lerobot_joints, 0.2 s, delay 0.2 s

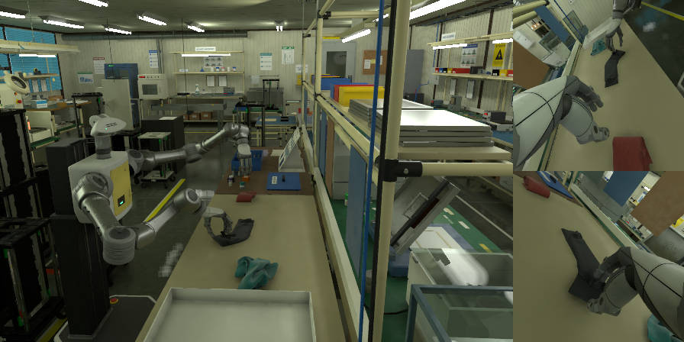R joints 49 63 -53 132 42 -62 51, 599 -152 853, 15 9 -98, 84 51 18, 46, tips 14 20 134, 25 82 136, 6 82 135, -11 82 131. L joints 62 64 -26 88 105 -91 -34, 668 338 991, 0 0 -100, -31 95 0, 43, tips 14 -21 134, 25 -81 136, 7 -81 135, -11 -81 132. Torso joints 573. Base. Camera 839 -1691 1560, -5 96 -27, 100 4 -1
{"right_j1.pos": 48.9, "right_j2.pos": 62.9, "right_j3.pos": -52.8, "right_j4.pos": 132.0, "right_j5.pos": 41.8, "right_j6.pos": -61.8, "right_j7.pos": 50.8, "right_grip.pos": 44, "right_thumb_x.pos": 13.5, "right_thumb_y.pos": 19.8, "right_thumb_z.pos": 134.1, "right_index_x.pos": 25.3, "right_index_y.pos": 81.6, "right_index_z.pos": 135.7, "right_middle_x.pos": 6.5, "right_middle_y.pos": 81.6, "right_middle_z.pos": 135.4, "right_ring_x.pos": -11.4, "right_ring_y.pos": 82.0, "right_ring_z.pos": 131.3, "left_j1.pos": 61.7, "left_j2.pos": 63.6, "left_j3.pos": -25.8, "left_j4.pos": 87.6, "left_j5.pos": 105.1, "left_j6.pos": -91.3, "left_j7.pos": -33.9, "left_grip.pos": 42, "left_thumb_x.pos": 13.7, "left_thumb_y.pos": -21.0, "left_thumb_z.pos": 134.4, "left_index_x.pos": 24.7, "left_index_y.pos": -81.0, "left_index_z.pos": 135.6, "left_middle_x.pos": 6.6, "left_middle_y.pos": -80.5, "left_middle_z.pos": 135.0, "left_ring_x.pos": -11.3, "left_ring_y.pos": -81.1, "left_ring_z.pos": 131.7, "t1.pos": 572.6, "forward.pos": 0.0, "left.pos": 0.0, "turn_left.pos": 0.0}

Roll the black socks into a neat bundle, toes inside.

{"right_j1.pos": 48.4, "right_j2.pos": 62.5, "right_j3.pos": -53.0, "right_j4.pos": 131.8, "right_j5.pos": 41.1, "right_j6.pos": -61.6, "right_j7.pos": 50.8, "right_grip.pos": 39, "right_thumb_x.pos": 14.5, "right_thumb_y.pos": 23.8, "right_thumb_z.pos": 134.1, "right_index_x.pos": 25.3, "right_index_y.pos": 76.6, "right_index_z.pos": 135.7, "right_middle_x.pos": 6.5, "right_middle_y.pos": 77.6, "right_middle_z.pos": 135.4, "right_ring_x.pos": -11.5, "right_ring_y.pos": 78.0, "right_ring_z.pos": 131.3, "left_j1.pos": 61.7, "left_j2.pos": 63.6, "left_j3.pos": -25.8, "left_j4.pos": 87.6, "left_j5.pos": 105.1, "left_j6.pos": -91.3, "left_j7.pos": -33.9, "left_grip.pos": 42, "left_thumb_x.pos": 13.2, "left_thumb_y.pos": -21.2, "left_thumb_z.pos": 134.3, "left_index_x.pos": 24.6, "left_index_y.pos": -81.4, "left_index_z.pos": 135.7, "left_middle_x.pos": 7.1, "left_middle_y.pos": -81.3, "left_middle_z.pos": 135.3, "left_ring_x.pos": -11.3, "left_ring_y.pos": -81.2, "left_ring_z.pos": 131.8, "t1.pos": 572.5, "forward.pos": 0.0, "left.pos": 0.0, "turn_left.pos": 0.0}
